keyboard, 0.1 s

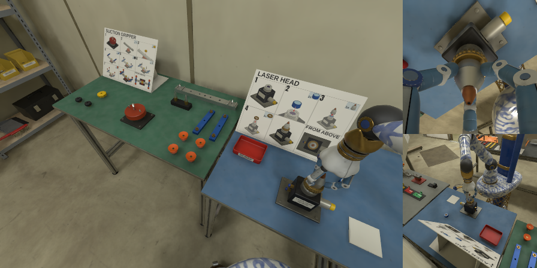R 368 514 263, -1 100 0, -18 0 -98, 33, tips 0 -25 145, 21 11 145, -21 13 145. Base. Camera 668, 0 75 66, 100 0 0

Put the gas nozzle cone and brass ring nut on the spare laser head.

> f2 x15
